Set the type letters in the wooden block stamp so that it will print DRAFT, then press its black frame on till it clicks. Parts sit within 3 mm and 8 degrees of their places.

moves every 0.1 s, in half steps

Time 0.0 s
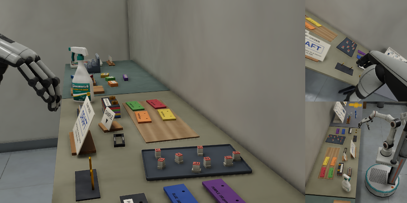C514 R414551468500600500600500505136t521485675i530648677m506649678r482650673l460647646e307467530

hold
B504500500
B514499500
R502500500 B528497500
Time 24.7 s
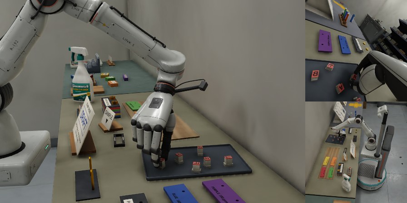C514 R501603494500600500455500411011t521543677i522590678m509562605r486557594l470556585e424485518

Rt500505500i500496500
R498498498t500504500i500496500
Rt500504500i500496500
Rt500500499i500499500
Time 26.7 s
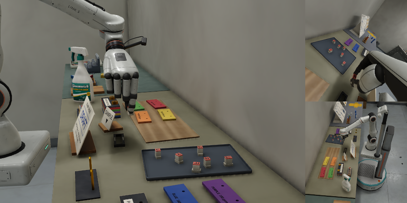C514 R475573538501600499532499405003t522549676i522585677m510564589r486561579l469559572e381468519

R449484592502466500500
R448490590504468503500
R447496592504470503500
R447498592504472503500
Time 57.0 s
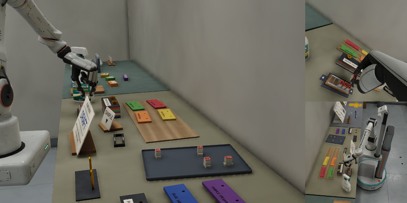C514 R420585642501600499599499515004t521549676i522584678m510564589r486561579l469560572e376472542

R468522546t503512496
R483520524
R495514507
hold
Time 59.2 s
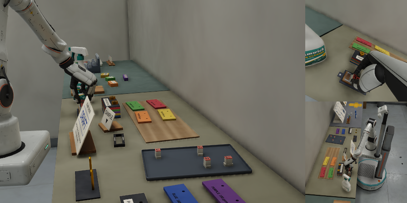C514 R414596650483597518597513521004t522549676i523584678m510564589r486561579l469560572e377472542

R497508506477500479500
R491508509477500479500
R489510507480500481500
R494506503489500488500
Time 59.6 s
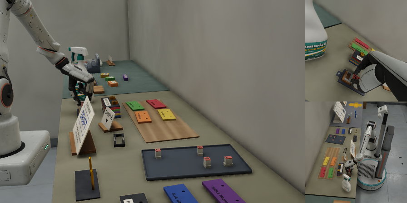C514 R414598651497600503598503520004t522549676i523584678m510564589r486561579l469560572e375476552

hold
hold
hold
Rt501509497i501491497
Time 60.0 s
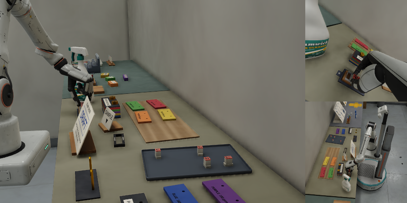C514 R413599651500600500598500520004t522549676i523584678m510564589r486561579l469560572e375477553

R500498498t500503499i500497499
Rt500499500i500501500
Rt500499500i500501500
Rt500498500i500501500
R500496498t500498500i500502500
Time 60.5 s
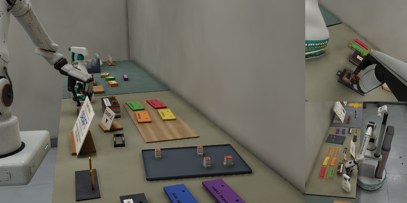C514 R413599651500600500598500520007t522547676i522586678m510564589r486561579l469560572e375477553

R500486498t500494500i499506500m500499502r500499502l500499502
R503476494t500490500i499510500m500501505r500500505l500500504
R511462481m499499506r500497508l501498505
R525454465t500495500m499499510r500499504l502497508
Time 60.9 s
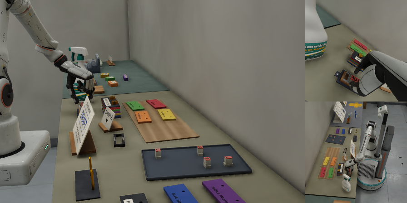C514 R414594649500600500598500520021t521537677i522596678m509564594r486560585l469559576e375475550

R542456441500502500500i500502500r500496506l501497506
R555464423m500502505r500497505l500500502
R560466415m500500503r500498504l500500503
R560466415498502500500m500500503r500500503
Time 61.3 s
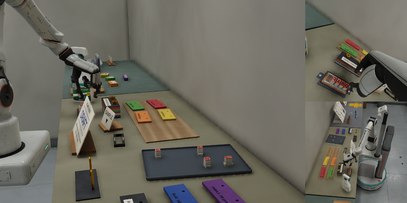C514 R424586637500600501598500519023t521536676i522598678m509563602r486556591l469557581e376470534

R557466417r500501502
R557466417m500500502r500501502l501499501
R560468415498502500500
R562468413
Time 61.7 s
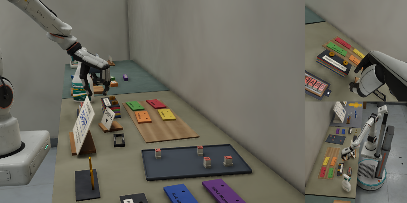C514 R438578616499600500598501518023t521536676i522598678m509562605r486557594l470555585e374467519

R560470413
R560474415500502498500
R562480413
R562486411498502498500
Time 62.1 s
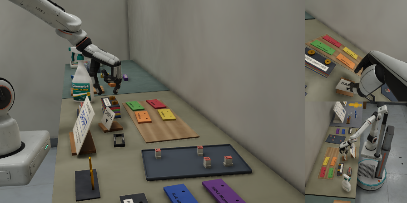C514 R452573598499600501598501518023t521536676i522598678m509562605r486557594l470555585e368467508

R562490411
R560494413498502498500
R562496413
R566498412498502498500
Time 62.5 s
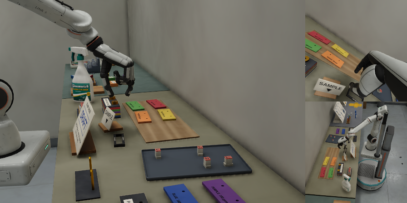C514 R464572581499600501599501517023t521536676i522598678m509562605r486557594l470555585e362468505

R568500414
R570500416
R573500419498502498500
R575498421
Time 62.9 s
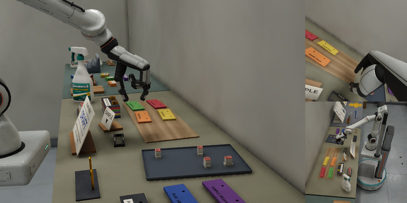C514 R481572561499600501599501516023t521536676i522598678m509562605r486557594l470555585e364468509

R575500423498502498500
R579502424
R579506422498502498500
R579510424
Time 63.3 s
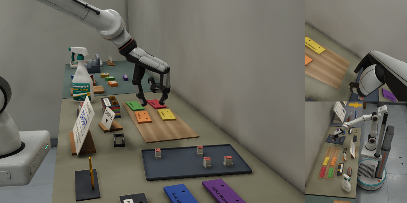C514 R498572544499600501599501516023t521536676i522598678m509562605r486557594l470555585e374467513

R579516426498502498500
R576520427
R574526427498502498500
R574532429
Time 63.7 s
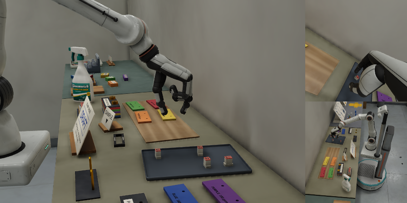C514 R515577528499600500599501515023t521536676i522598678m509562605r486557594l470555585e390469514

R576536429500502498500
R576536429
R574538431498504498500
R572538433
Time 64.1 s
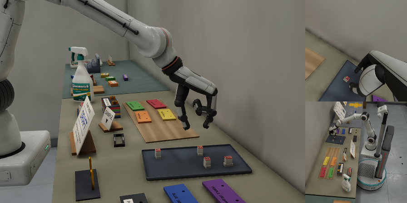C514 R532585513498600500599501513023t521536676i522598678m509562605r486557594l470555585e408475510

R572538433
R571536435
R564532442501502496500
R551530452
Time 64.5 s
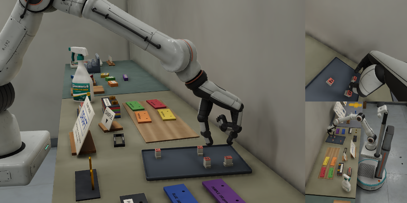C514 R547592498499600500599501512023t521536676i522598678m509562605r486557594l470555585e423484504

R532526472
R513522490
R504512501
hold
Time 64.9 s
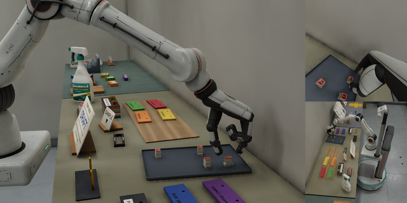C514 R552597494499600500599501512023t521536676i522598678m509562605r486557594l470555585e428488502

hold
hold
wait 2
R498498502
hold
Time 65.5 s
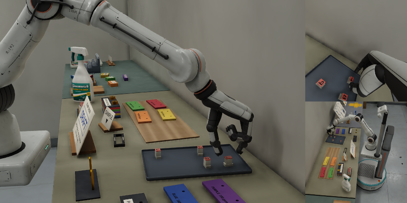C514 R552597494500600500599500512023t521536676i522598678m509562605r486557594l470555585e428488502

R498498502
hold
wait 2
R496504499t500505500i500496500
R496512499
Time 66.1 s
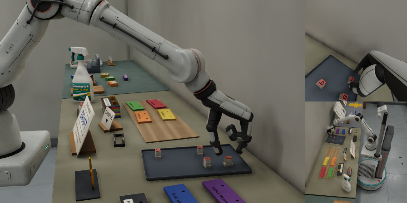C514 R552598495500600500599500512021t521537677i522597678m509562605r486557594l470555585e428488502

R496520499i500496500
R496522499
R496520499t500506499i500494499m500500498r500501497l500500498
R496514499t500501500i500499500m500500501r500501500l501500500
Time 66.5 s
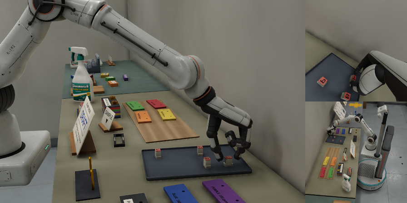C514 R551602495500600500599500512014t521542676i522592678m509562604r486557593l470555584e429489502

R496508499t500505499i500495499m500500499r500500499l500500499
Rt500497501i499501501m500500502r500500501l500500501
Ri499501500
Rr500500501
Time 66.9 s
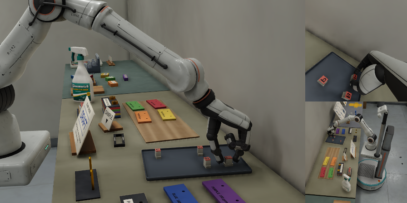C514 R551604495500600500599500512013t521542677i522592678m509562605r486557593l470555584e429490501

Rt500503500i500497500
R500498500t500506500
R502498500t500506500i500496500
Rt500505500i501495500
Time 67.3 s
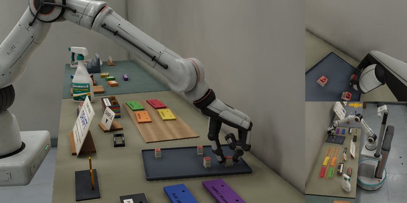C514 R551604495500600500599500512007t522546677i522589678m509562606r486557594l470555585e430490501

Ri501495500
Rt500503499i500497499m500500499
Rt501508497i501493497m500500496r500500497l501501497
Rt501513496i502489496m500499495r500500496l501501496
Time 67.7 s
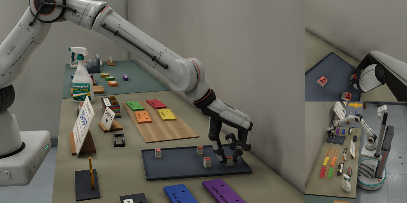C514 R552604495500600500599500512004t522549676i522586678m509562604r486557593l470556584e430490501

R498496500t501513496i502489496m500500495r500500496
R498486500i501489497m500500495r500500496l501501496
R498474502m500500495r500500496
R493456507500496500500m500500496r500501496l500501497
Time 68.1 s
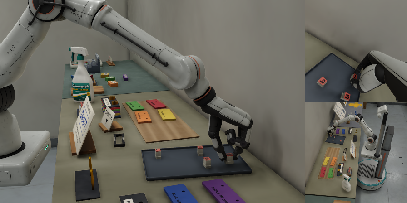C514 R551601495500600500599500512002t522550676i522585678m509562598r486557587l470557578e429489502

R486446516500488500500i502488496m500500496r500501496l500501497
R467448538500474500500m500500496r499501496l500501497
R446460559500458502500m500500496r499501496l500501497
R436464572500450502500m500501496l500501497
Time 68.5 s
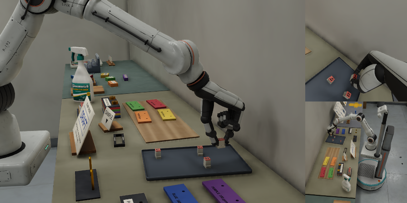C514 R545591503500600499595500531002t522550676i522585677m510562592r486558582l469559575e422483504

R435462576502448500500r500502498
R433464578502448502500
R433464576502448502500m499501499r500502498
R433464578504448503500
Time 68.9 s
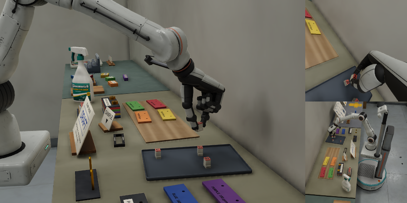C514 R532584517501600499579500561003t522550676i522585677m510563590r486560580l469559573e413478507

R433464576503448504500
R431466578501448504500
R431468580501450504500
R431472580501452504500
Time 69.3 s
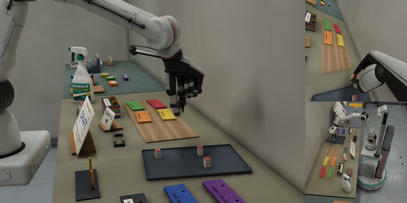C514 R516576536501600499546500589003t522550676i522585677m509564589r486561579l469559572e408475510

R431478578501456504500
R429484579504458503500
R429488581502460502500
R429494581501464504500
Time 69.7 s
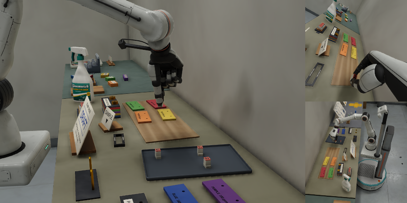C514 R501572554501600499516501599003t522550676i522585677m509564589r486561579l469559572e403473514

R429496581501466504500
R429498581502466502500
R431498580502468502500
R429500579502468502500
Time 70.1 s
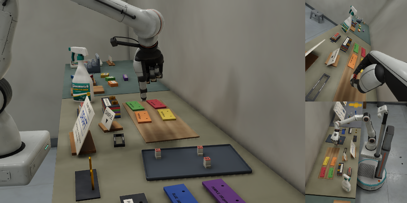C514 R486571571501600499491501600003t522550676i522585677m509564589r486561579l469559572e398472519

R427500581502468502500
R429500581502468502500
R429500581502468502500
R429500579502468502500
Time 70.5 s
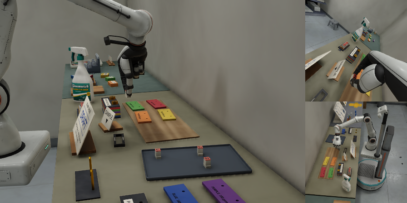C514 R470572589501600499467501594003t522550676i522585677m509564589r486561579l469559572e396471523

R431502580502466502500
R431504580502464502500
R429508579502460502500
R429510577502458502500
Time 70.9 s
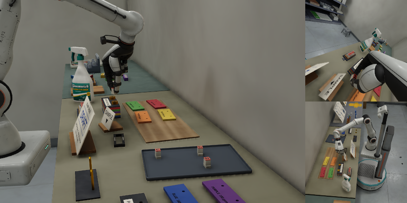C514 R457572605501600499445501584003t522550676i522585677m509564589r486561579l469559572e397473530

R431516580502456502500
R431520580502452502500
R431522578502450502500
R433524576502448500500
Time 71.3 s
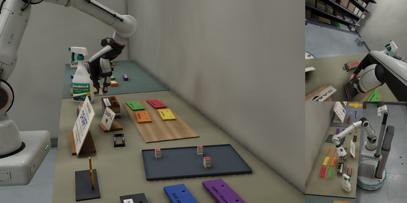C514 R440577624500600499417501556003t522550676i522585677m509564589r486561579l469559572e401478542

R431524576502448500500
R431524578502448502500
R433526578502448502500
R434526574500448502500
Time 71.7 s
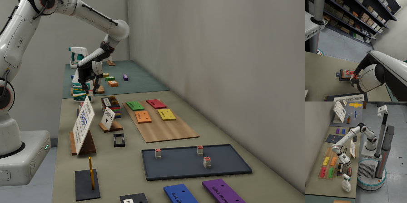C514 R425583642501600500402501518003t522550676i522585677m509564589r486561579l469559572e403487559

R434524572500450500500
R445520561502458500500
R455516549502466502500
R474516527502480500500
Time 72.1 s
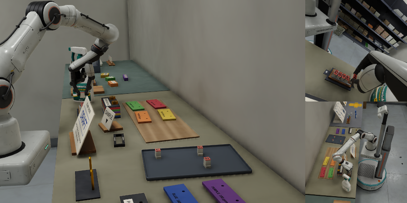C514 R414587655500600499401500487003t522550676i522585677m509564589r486561579l469559572e402500575

R488518513502492500500
hold
R498502498500500500500
hold
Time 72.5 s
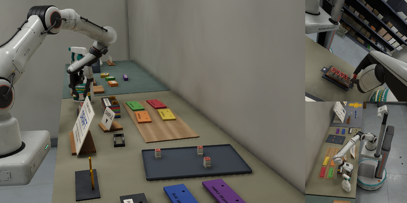C514 R411590658500600500402500481003t522550676i522585677m509564589r486561579l469559572e401503577

R498498498
hold
hold
R501498496
hold
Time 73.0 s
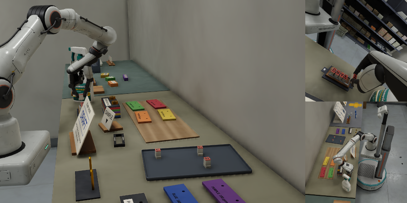C514 R411590657500600500402500481003t522550676i522585677m509564589r486561579l469559572e401502577

hold
hold
R503502496491498491500
R507506495480496483500
R500514500475498478500
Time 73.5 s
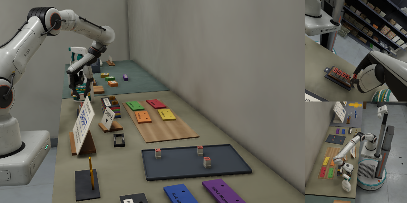C514 R412591657506600493402505479003t522550676i522585677m509564589r486561579l469559572e400505580

R496522503477500477500
R492522503482500483500
R494518501491500493500
R498512500500500500500
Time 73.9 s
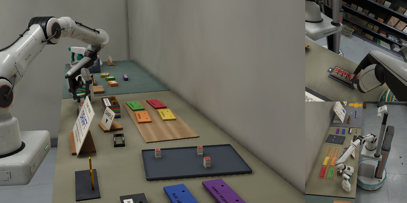C514 R412595657518596480403513478003t522550676i522585677m509564589r486561579l469559572e398513586

R498508498507500505500
R501508494516500514500
R503508490523500521500
R508508487525500522500
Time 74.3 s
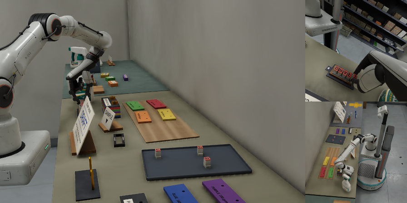C514 R412598657509599490403507479003t522550676i522585677m509564589r486561579l469559572e400508582

R510508489522500519500
R505504493513500512500
hold
hold
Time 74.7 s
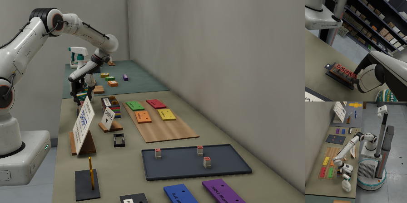C514 R413599656500600500402500479003t522550676i522585677m509564589r486561579l469559572e403505578

hold
Rt500506498i501494498
R500496498t500499500i500499500
Ri500501500
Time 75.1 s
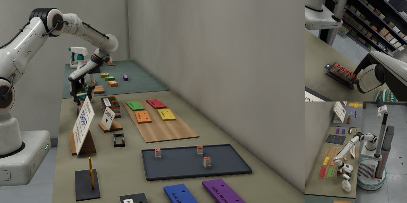C514 R413599656500600500402500479005t522548676i522586678m509564589r486561579l469559572e403505578

Rt500499500i500502500
Rt500498500i500502500
R498496498t500497500i499502500
R498488498t500490500i499508500m500498504r500498505l501498504
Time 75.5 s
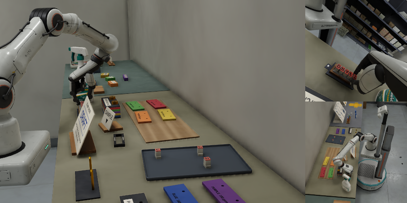C514 R413598656500600500402500479010t522545676i522589678m509564589r486561580l469559572e403505578

R498478498t500490500i499508500m500499505l500498504
R498462498i500506500m500499511r500496506l501497508
R498452498t500497500i500503500r500498507
R500458498m500501506r500499506l500500504
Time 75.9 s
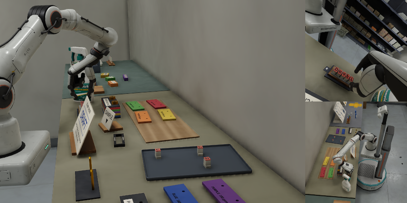C514 R413590656500600500402500479022t521536676i522598678m509562600r486557589l470556581e402502577

R500474498m500500503r500501505l500500503
R498486498m500500503r500500503
R498494498m500500503r500500503l501500502
Rm500500503l501500502
